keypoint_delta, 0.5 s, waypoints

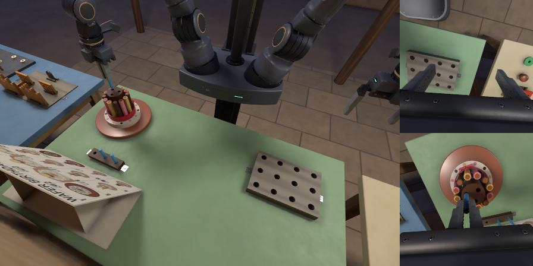R -328 441 616, 0 100 0, 82 0 -57, 9. L 503 394 394, 0 100 0, 96 0 -28, 110. Base. Camera 659, 2 78 62, 100 -3 0

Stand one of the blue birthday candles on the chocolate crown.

R499509499504500497496500502 L500500500 B500500500
